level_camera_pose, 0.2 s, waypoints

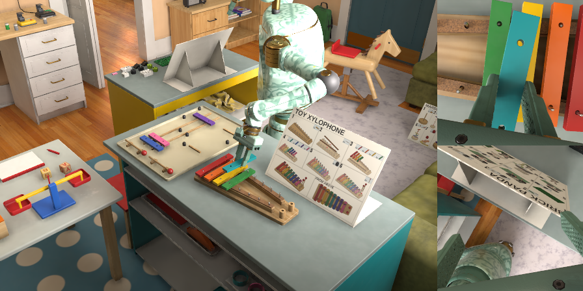R 64 745 2485, -41 91 5, 10 -1 99, 110. L 87 1021 1445, -27 94 -21, -63 -1 78, 27. Base. Camera 1127, 0 55 84, 100 0 0
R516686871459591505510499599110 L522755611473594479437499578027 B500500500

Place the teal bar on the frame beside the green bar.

R516686871459591504509500600110 L529757596475594476429499571000
